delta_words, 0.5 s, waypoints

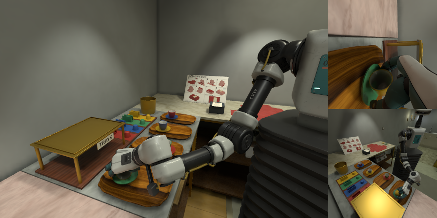R -140 408 468, -12 77 63, -98 0 -18, 68, tips 15 5 124, 24 88 125, 6 89 126, -10 41 65, -22 40 58. Base. Camera 445, 1 32 95, 100 -2 0

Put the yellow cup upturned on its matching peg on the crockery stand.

R left 1 up 4 away 2 tipnear 28 tipright 5 close 1t500500500i500501500m500500500r500499501l500499501 B500500500
